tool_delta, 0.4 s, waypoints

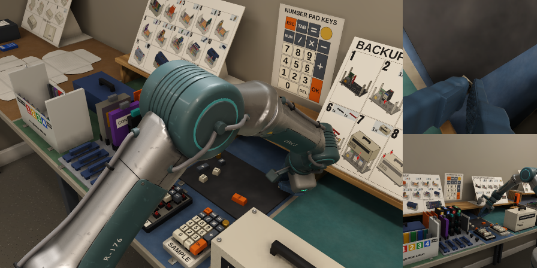R 215 668 759, -8 84 53, -13 -54 83, 4. Base. Camera 699, 0 57 82, 100 0 0

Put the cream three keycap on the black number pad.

R505497506501500499496 B501500500
